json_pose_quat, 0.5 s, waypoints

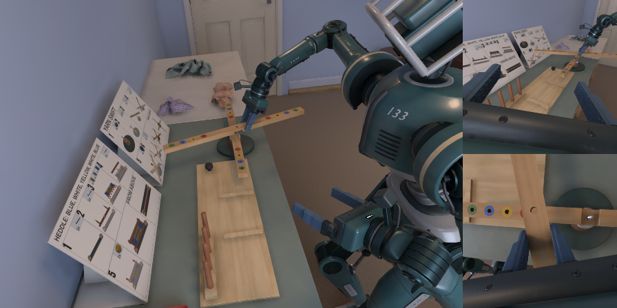R 420 -402 151, 43 13 -90, 29 -96 -1, 32. L 338 208 308, 54 -84 -7, -82 -51 -25, 110. Base. Camera 519 696 786, -3 -82 -57, -99 9 -8
{"right": {"position": [0.420, -0.402, 0.151], "rotation": [0.036, -0.963, -0.140, -0.226], "gripper": 0.032}, "left": {"position": [0.338, 0.208, 0.308], "rotation": [0.250, 0.593, -0.427, 0.635], "gripper": 0.110}, "base": [0.000, 0.000, 0.000]}

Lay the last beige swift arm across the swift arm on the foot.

{"right": {"position": [0.422, -0.455, 0.118], "rotation": [0.007, -0.973, -0.009, -0.229], "gripper": 0.000}, "left": {"position": [0.337, 0.208, 0.309]}}
